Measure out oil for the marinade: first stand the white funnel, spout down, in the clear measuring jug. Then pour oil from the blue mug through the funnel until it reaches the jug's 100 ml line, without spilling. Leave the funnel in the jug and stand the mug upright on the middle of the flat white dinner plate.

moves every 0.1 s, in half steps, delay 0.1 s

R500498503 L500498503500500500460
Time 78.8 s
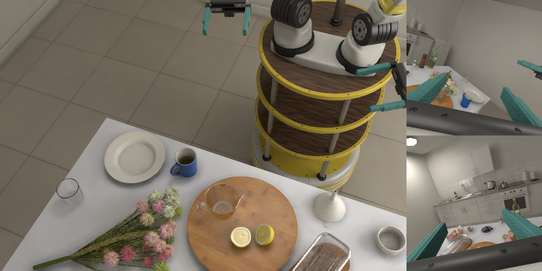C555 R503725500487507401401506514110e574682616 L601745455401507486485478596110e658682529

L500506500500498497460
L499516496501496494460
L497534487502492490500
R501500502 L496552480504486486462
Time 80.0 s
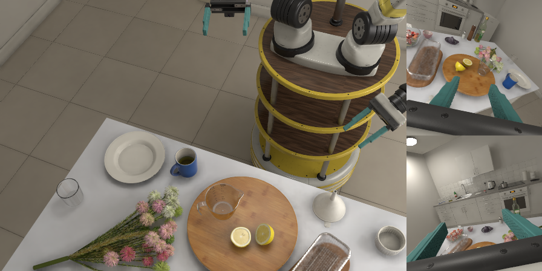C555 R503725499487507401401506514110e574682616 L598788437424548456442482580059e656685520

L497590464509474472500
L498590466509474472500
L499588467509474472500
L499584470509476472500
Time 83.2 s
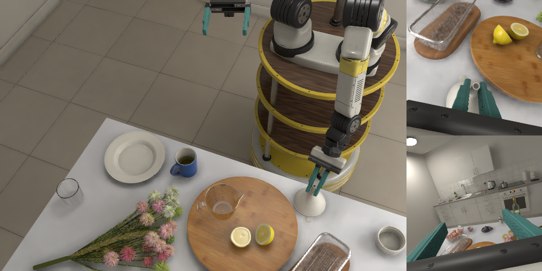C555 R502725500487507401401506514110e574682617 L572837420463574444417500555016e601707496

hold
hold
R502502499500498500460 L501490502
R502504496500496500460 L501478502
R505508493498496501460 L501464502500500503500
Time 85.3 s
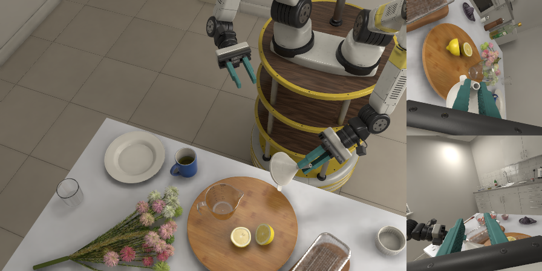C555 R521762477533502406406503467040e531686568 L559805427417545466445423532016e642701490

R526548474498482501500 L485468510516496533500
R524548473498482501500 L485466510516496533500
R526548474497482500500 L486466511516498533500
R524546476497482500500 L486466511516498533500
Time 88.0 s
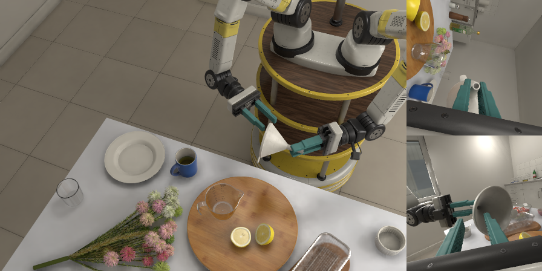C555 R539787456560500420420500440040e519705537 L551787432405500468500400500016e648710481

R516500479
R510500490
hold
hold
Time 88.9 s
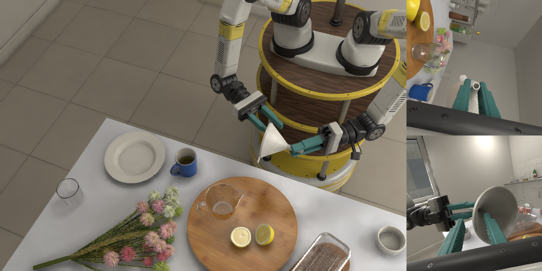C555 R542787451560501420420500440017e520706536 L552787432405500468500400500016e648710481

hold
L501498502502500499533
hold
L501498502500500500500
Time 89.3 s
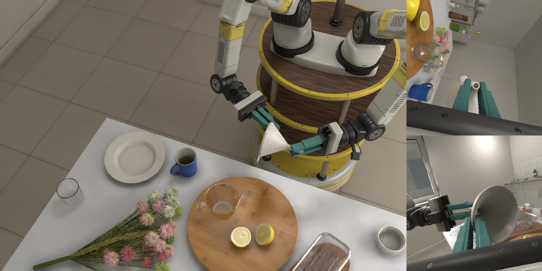C555 R542787452560501420420500440007e520706536 L551787432405500468500400500016e648710482

hold
hold
hold
hold
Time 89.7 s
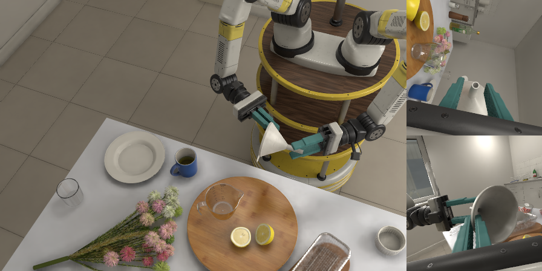C555 R542787452560501420420500440007e520706536 L552787431405500468500400500049e648710481

hold
L501498504
L511498507
L520498509
R498500501500500503500 L537498514
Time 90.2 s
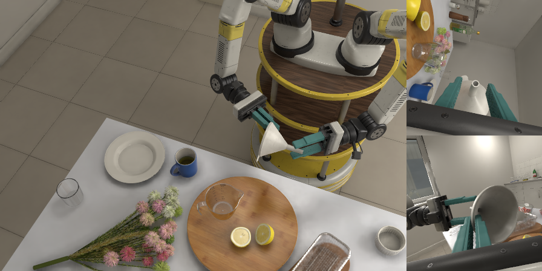C555 R542787452560501420420500440007e520706536 L554787432405500468500400500049e650710482

R496500498501500504500 L552498520
R492500493503498510500 L566498524
R486500488504496517500 L573498526
R477502485507494525500 L573500526
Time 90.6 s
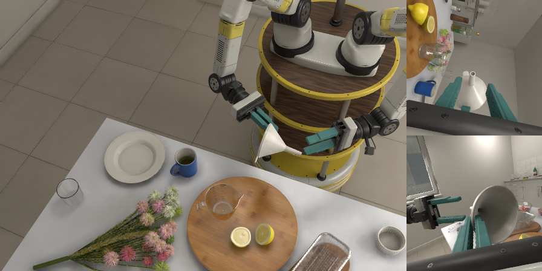C555 R539788450561507421421495439007e521704536 L567787437405500468500400500049e656707486

R471504480509492531500 L568500527
R467506478510492535500 L566498524
R468506477510494535500 L559498522
R466504476510494535500 L551500518
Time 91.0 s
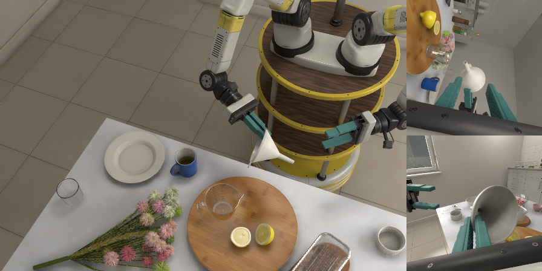C555 R533789445561528426428481433007e525701538 L582787442405500468500400500049e663705490

R466506476510492535500e525494490 L538498515
R464504478510492535500 L522498511
R464504478509494534500
R462504479509494534500
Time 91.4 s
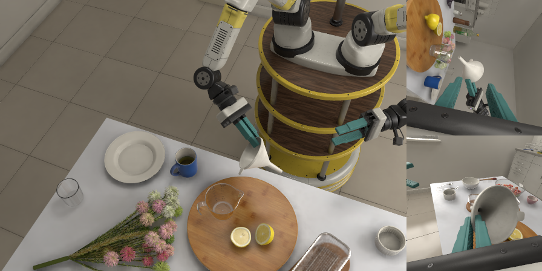C555 R525790439555549433439469427007e530699536 L587787444405500468500400500049e666704492

R465504479510492535500
R464504478510492535500
R463504476510492535500
R461504477510492535500
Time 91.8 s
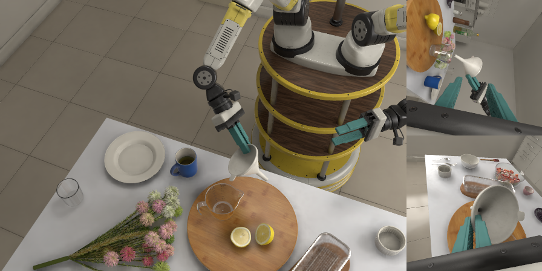C555 R516792434544568441453461421007e535699532 L587787444405500468500400500049e666704492

R462502479510494535500
R462502479509494534500 L501498502
R462502479509492534500
R460502479510492535500
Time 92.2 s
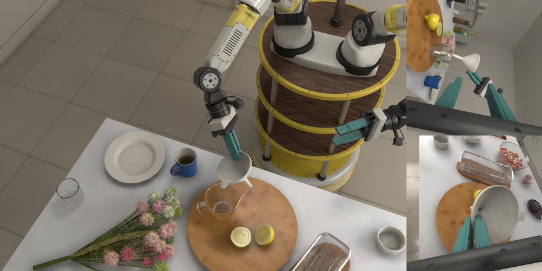C555 R508793429528581449469457415007e540702527 L587787444405500468500400500049e666704492

R460502479509492537500
R462502479509492534500
R465500479509494531500
R471498483507494528500
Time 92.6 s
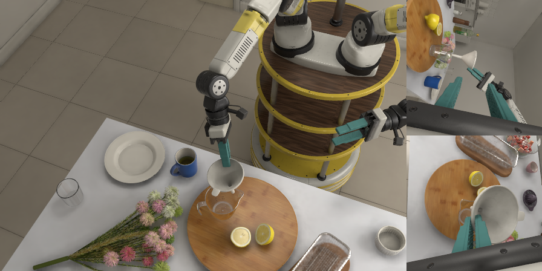C555 R499793423509590457485458410007e545706520 L587787444405500468500400500049e666704492

R476498489505496522500
R486498496503498513500
hold
hold
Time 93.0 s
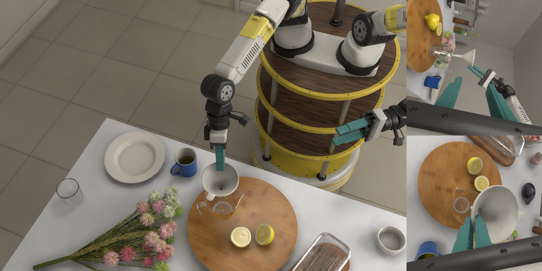C555 R496793421500591459492460409007e547707518 L587787444405500468500400500049e666704492

hold
R500508503e501512489
R500520503
R500536503502500499500
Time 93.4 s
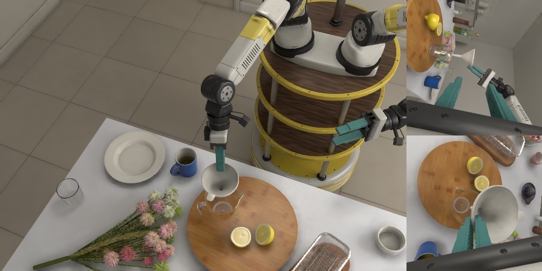C555 R496795421500591459491459409007e548708517 L587787444405500468500400500049e666704492

R498548501
R498560501502500499500
R498566501
R498568501502500499500
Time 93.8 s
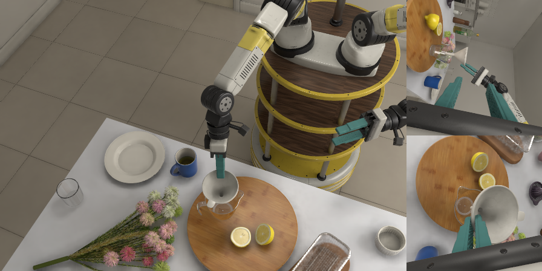C555 R496808421501592461491461408007e546713513 L587787444405500468500400500049e666704492

R500560503
R500548503
R498536504
R500526503
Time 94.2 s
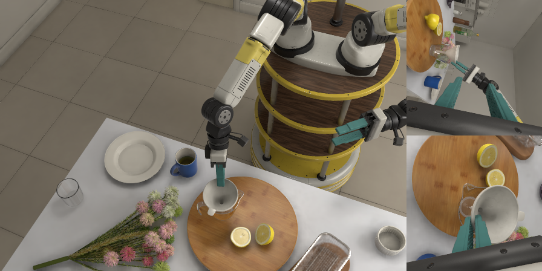C555 R496820421501592461491462408007e544717510 L587787444405500468500400500049e666704492

R501516502500500500513
R500508503
R500504503
hold
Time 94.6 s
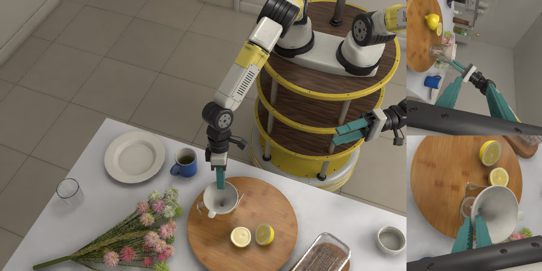C555 R496822421501592462491462408020e543718509 L587787444405500468500400500049e666704492

hold
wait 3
R499492506
R500482510500500500540
R500468516500500500540
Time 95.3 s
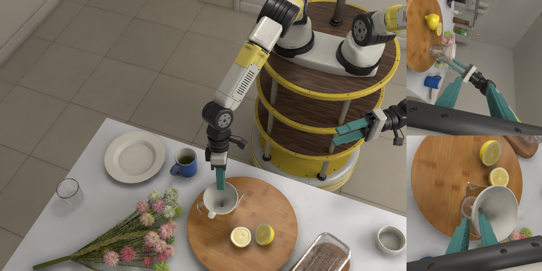C555 R496821422501592462491462408020e543717510 L587787444405500468500400500049e666704492

R496458521499502498540
R493458529497506497540
R490464536498510494540
R484476541496516488540
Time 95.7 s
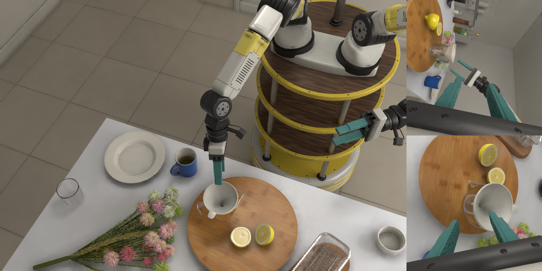C555 R495813428501592460486461409081e544710516 L587787444405500468500400500049e666704492

R475492546495522484529
R471504549493526482500e475490520
R471508549492530481500
R471510549492530478500
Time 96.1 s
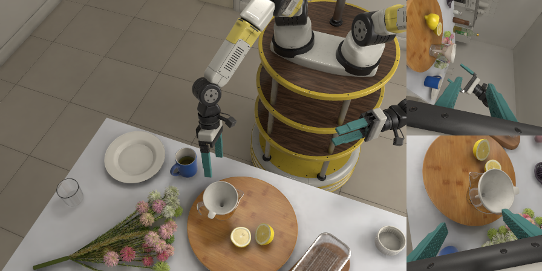C555 R489813438505589455463460416110e539706522 L587787444405500468500400500049e666704492

R469510551492530478500
R469512551492530481500
R469510551492530481500
R469510551492528481500
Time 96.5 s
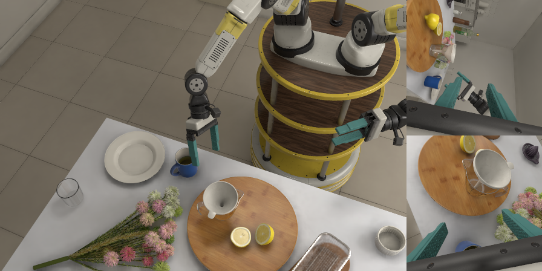C555 R482816448507585448439463430110e531704529 L587787444405500468500400500049e666704492

R468510549492528481500
R469510548492530478500
R469510551492530478500
R469510551492530481500
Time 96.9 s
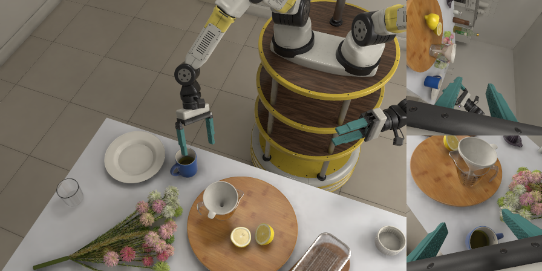C555 R475818459508581441420471448110e524704535 L587787444405500468500400500049e666704492

R468510549492530481500
R468510549492528481500
R469512548492528481500
R473518543492530481500
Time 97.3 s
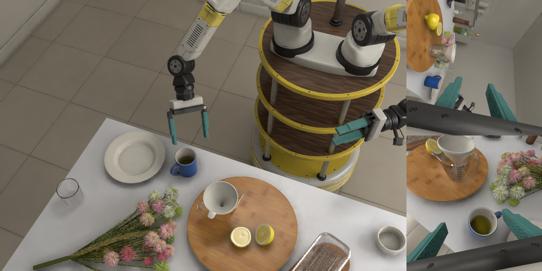C555 R468821469506576435407481469110e518704540 L587787444405500468500400500049e666704492

R479526535492530478500e474518500
R484534525492528481500
R490538516493526482500
R495538507493524485500
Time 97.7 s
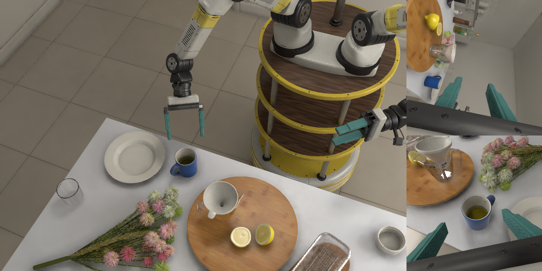C555 R464828475502571430401495491110e512708540 L587787444405500468500400500049e666704492

R498532501496518488500
R501518502498510494500
R501504502
hold
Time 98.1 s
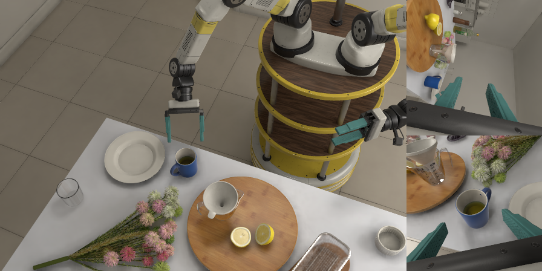C555 R464833475500570428400500500110e509711539 L587787444405500468500400500049e666704492

hold
R501506494
R500514484
R501524473
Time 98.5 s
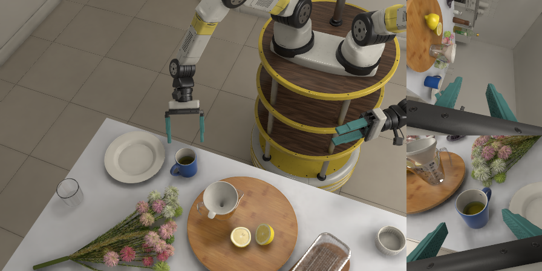C555 R464834473500570428400500500110e509713538 L587787444405500468500400500049e666704492

R500532464
R500542456
R500546452
R499542454
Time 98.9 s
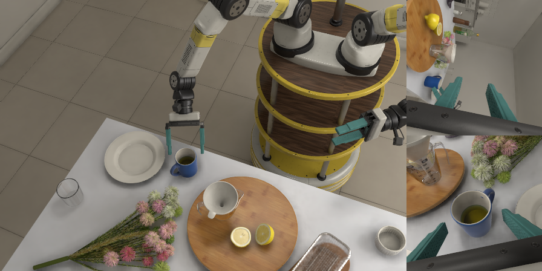C555 R463843463500570429400500500110e506721531 L587787444405500468500400500049e666704492

R501536463500500500460
R501526473500500500460
R501516482498500501460
R501508492
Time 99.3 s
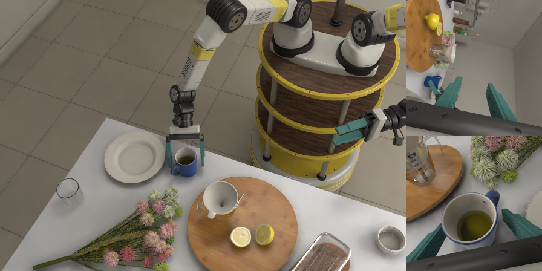C555 R463850457500570428400500500089e505728527 L587787444405500468500400500049e666704492

R502500499500502500460
R501498502500502500490
R501498502500500500490
R500498503500500500490
